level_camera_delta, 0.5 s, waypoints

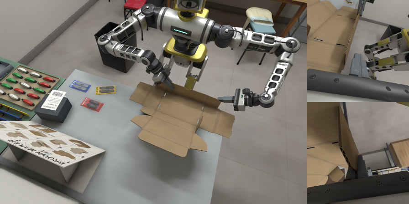R 118 775 629, 63 72 -29, 41 0 91, 3. L 370 781 550, -82 47 33, 37 0 93, 0. Base. Camera 1630, 2 83 56, 100 -2 0

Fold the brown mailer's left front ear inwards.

R500500500501500500498 L442499447500503500501 B500500500
